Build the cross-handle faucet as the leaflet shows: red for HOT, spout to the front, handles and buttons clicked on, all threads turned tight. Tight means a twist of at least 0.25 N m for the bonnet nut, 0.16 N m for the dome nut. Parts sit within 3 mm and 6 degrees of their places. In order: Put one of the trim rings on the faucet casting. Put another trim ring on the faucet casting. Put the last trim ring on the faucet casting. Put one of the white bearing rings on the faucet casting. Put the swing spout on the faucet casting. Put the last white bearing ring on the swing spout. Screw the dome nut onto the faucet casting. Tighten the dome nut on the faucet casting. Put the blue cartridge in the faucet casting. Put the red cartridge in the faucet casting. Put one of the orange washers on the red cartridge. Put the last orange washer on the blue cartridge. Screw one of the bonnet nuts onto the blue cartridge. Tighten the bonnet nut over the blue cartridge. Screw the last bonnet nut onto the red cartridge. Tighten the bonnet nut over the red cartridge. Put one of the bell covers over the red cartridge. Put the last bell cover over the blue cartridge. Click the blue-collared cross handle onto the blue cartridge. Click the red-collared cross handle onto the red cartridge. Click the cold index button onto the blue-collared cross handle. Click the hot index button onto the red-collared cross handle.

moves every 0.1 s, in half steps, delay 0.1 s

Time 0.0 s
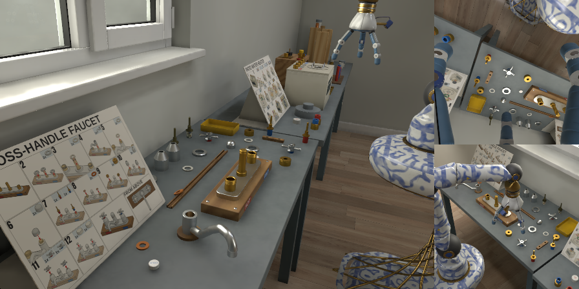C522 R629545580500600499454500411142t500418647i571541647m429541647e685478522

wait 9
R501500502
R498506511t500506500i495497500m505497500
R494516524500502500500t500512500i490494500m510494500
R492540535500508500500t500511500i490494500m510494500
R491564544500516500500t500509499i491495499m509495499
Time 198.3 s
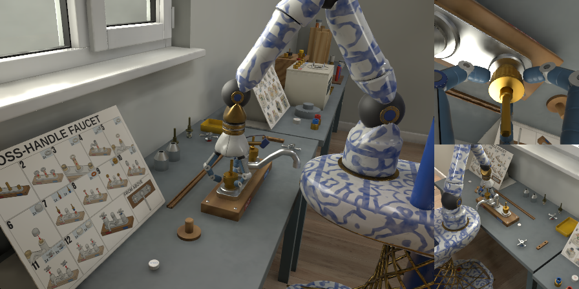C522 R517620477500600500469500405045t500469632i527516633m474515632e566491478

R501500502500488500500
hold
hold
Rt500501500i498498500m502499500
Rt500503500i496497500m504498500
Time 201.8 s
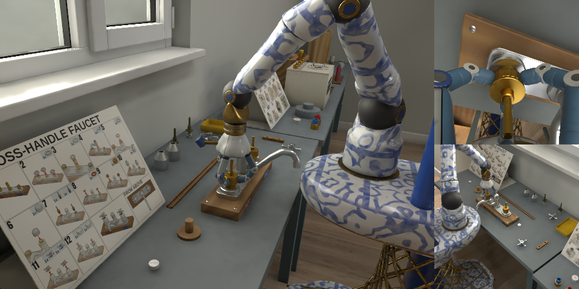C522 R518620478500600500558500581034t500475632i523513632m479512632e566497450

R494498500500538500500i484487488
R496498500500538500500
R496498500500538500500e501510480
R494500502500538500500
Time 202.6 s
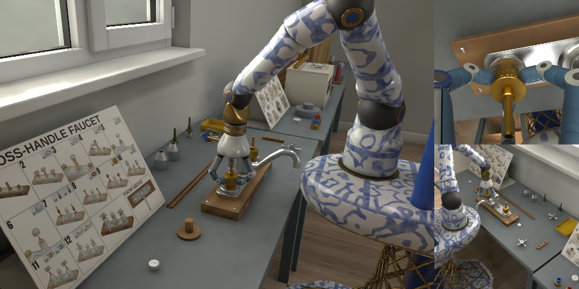C522 R518620477500600500590500543035t500475632i525512632m482514632e566500444

R495500504500514500500i480489488m515486488
R495500504500514500500
R495500504500514500500
R500500500500496500500
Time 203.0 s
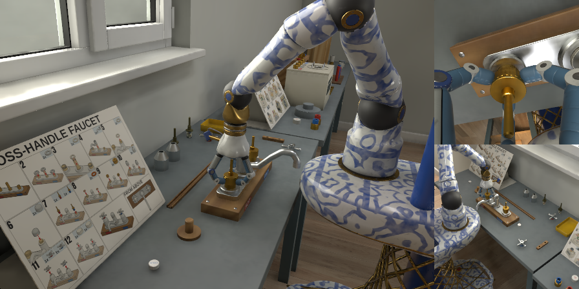C522 R518620477500600500593500536035t500475632i525512632m482514632e566501443

Ri479490488m514485488
hold
R498500501
hold
Rt500508496i488494494m509492494
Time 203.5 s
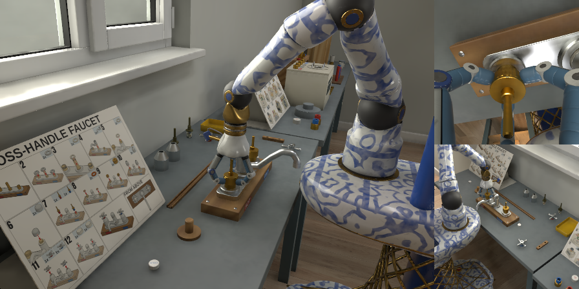C522 R518620477500600500592500539035t500475632i525512633m481513632e566501443

R498500501500500500500t500501500i499499500m501499500
Rt500499500i501500500m499500500
R500500500500498500500t500498500i501500500m499501500
R499492503t500497500i501501500m498501500
R500474504500502500500t500497500i502501500m498501500
R494456519500502500500t500494502i506504505m491504503
R483446545500496500500t500494503i505504504m489504504
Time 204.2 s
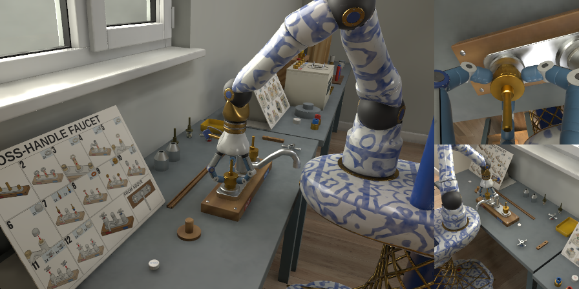C522 R518618478500600500592500539041t500472633i527513633m478515633e568499444

R464448569502486499500t500495503i503503503m491503504
R444458579502472499500m497500502
R431472582502458499500
R423486579500446500500
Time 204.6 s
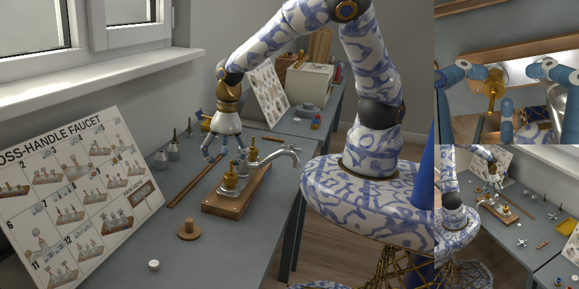C522 R511608490500600501588500548056t500465636i531517637m468519637e565498450

R418496576500436500500
R414502573500432500500i500501500
R413508569501430502500
R412514568501432502500t500499501e441558563
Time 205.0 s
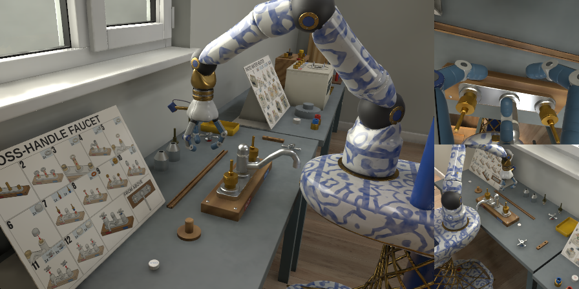C522 R494606506501600500559499581055t500465636i531517637m469518637e552505463

R413520565501438502500e442566563
R414524561499446503500e446574567
R418528555499460503500
R430530546500476504500
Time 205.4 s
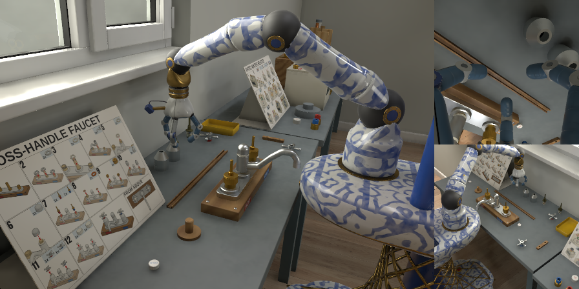C522 R476610521502600500517500599056t500464637i531518637m469518637e539519477

R444528534502488506500
R461526521503494507500
R476520509502498510500
R490510502
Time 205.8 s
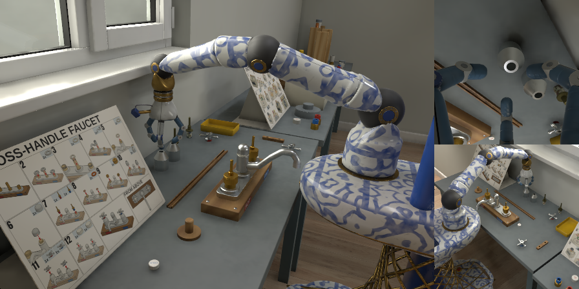C522 R464616529500600501505499600056t500464637i531518637m469518637e533533488

hold
hold
hold
R500520500
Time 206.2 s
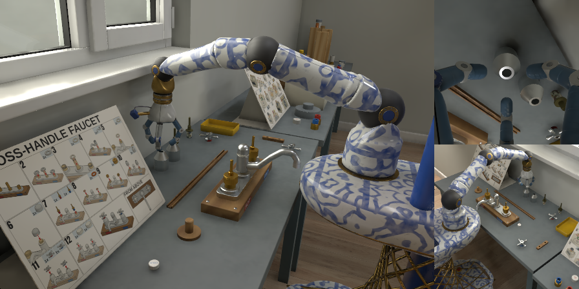C522 R463617529497600501505499600056t500464637i531518637m469518637e533533488

R498542501
R498558501500500496500
R498560501499500492500
R500550500
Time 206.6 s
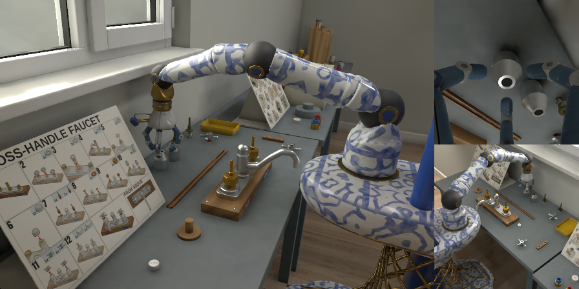C522 R463624529498600501505499600056t500464637i531518637m469518637e531538489

R500536500
hold
R500504500
hold
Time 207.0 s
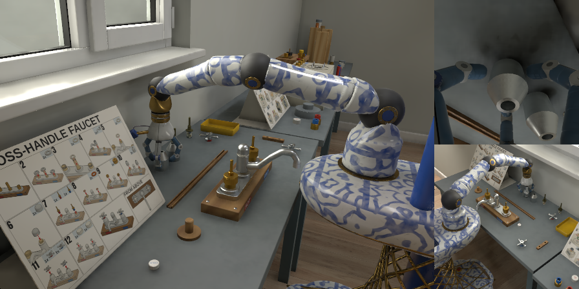C522 R463632529501600501505499600056t500464637i531518637m469518637e530544490

hold
R500500500
hold
Rt500505496i495497496m504498496
hold
Rm504498496
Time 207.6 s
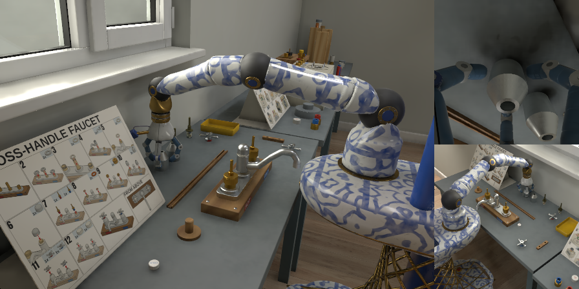C522 R463633529500600501505499600054t500465636i530517636m470517636e530544490

Ri497498499m504498499
Ri501501500m499500500
Rt500502499
Rt500503499
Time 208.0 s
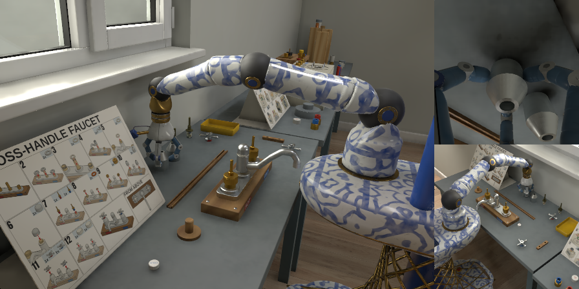C522 R463633529500600501505499600047t500469633i527515634m473516633e530544490

Rt500499501m501500500
Rt500501500i495497498m505497498
Rt500504498i490494495m510495495
Rt500507497i488493494m512493494
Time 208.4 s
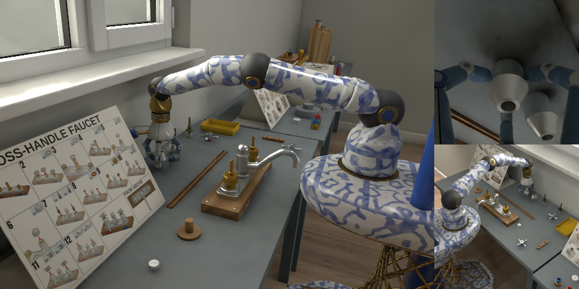C522 R463632529500600501505499600047t500470633i528516633m473516633e530544490

Rm510495495
R503488497i490495496
R510470492
R524452480
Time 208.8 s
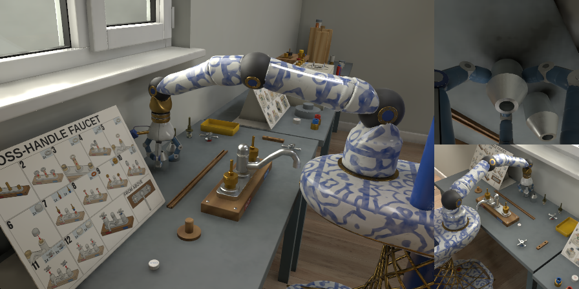C522 R463632529500600501505499600043t500471633i526514632m474514632e530543490

R543438467500496500500
R559432454500492500500
R571434445499488498500
R578440440499486498500e554408441
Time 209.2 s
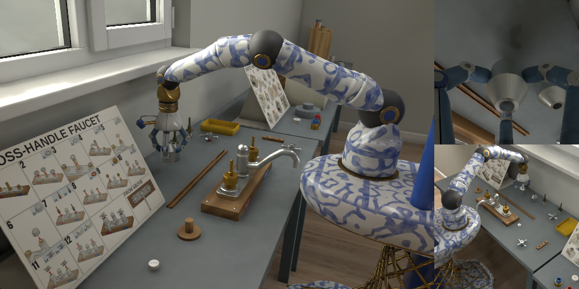C522 R471620523499600501502499600043t500471633i526514633m474514632e535526481

R579444438499482498500
R581446437499480498500
R584448438499480496500
R583452436500482496500
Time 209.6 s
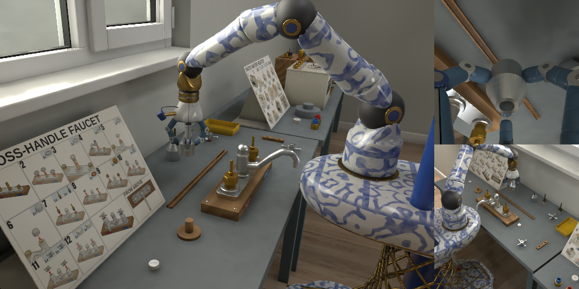C522 R487608509498600501489499599043t500471633i526514633m474514632e549507470

R582454435501482497500
R584458434499482498500
R585460436499484496500
R578466440500490496500
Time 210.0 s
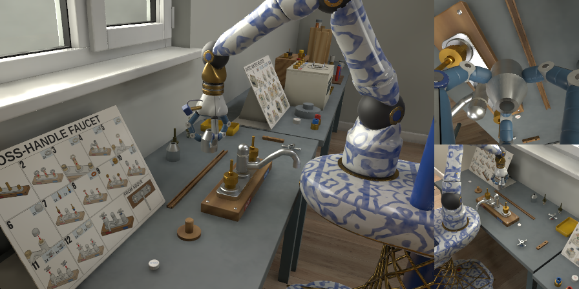C522 R504599496498600501476499597043t500471633i526514633m474514632e568492465

R567472447
R555482458499498498500
R540494470499498498500
R523500483
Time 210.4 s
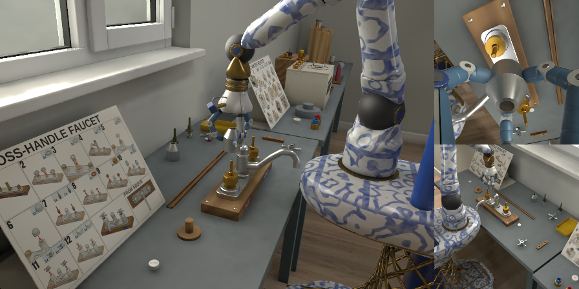C522 R519593484499600501471499596043t500471633i526514633m474514632e584484467

R510500492
hold
hold
hold
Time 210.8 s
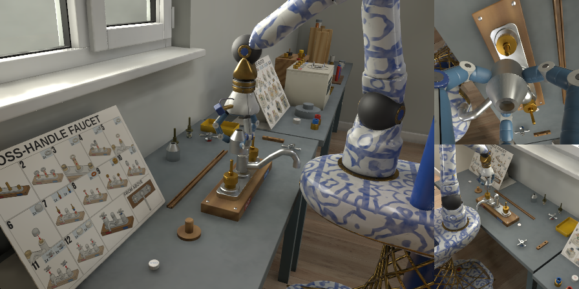C522 R522593482500600501470499596043t500471633i526514633m474514632e587483467

R489506489497500499500
R479512478496500501500
R480518480
R489520487498500501500
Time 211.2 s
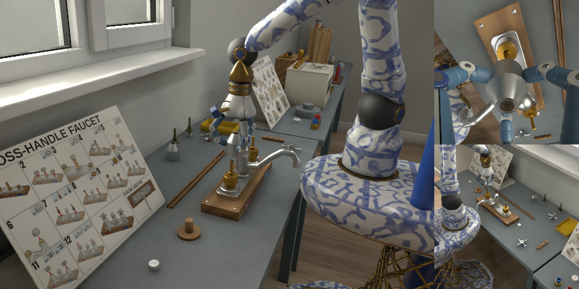C522 R519595479500600499471501596043t500471633i526514633m474514632e584484466

R493516492
R497516497
R499520498e486506486
R500530500
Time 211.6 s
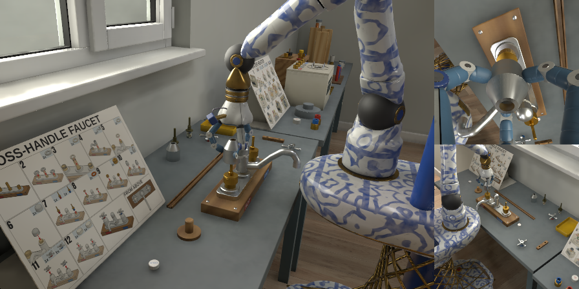C522 R518598478500600499470501596043t500471633i526514633m474514632e581486464

R500544500
R501556502
R500560500
R500556500
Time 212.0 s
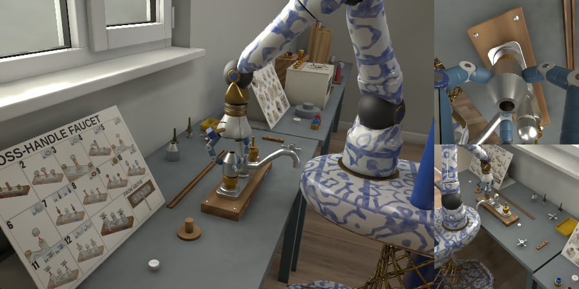C522 R518609478500600499471501596043t500471633i526514633m474514632e575489461

R500544500
R500530500
R500516500
hold
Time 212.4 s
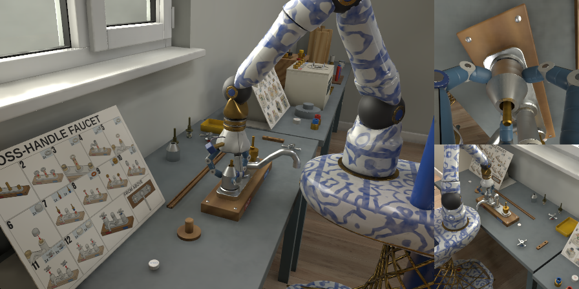C522 R518618478500600499471501596043t500471633i526514633m474514632e568493459

hold
Rt500505498i492497497m507497498
R500500500500498500500t500502499i497499499m502499499
Rt500499500i501500500m499500500
R500496500500498500500t500498500i501500500m499500500
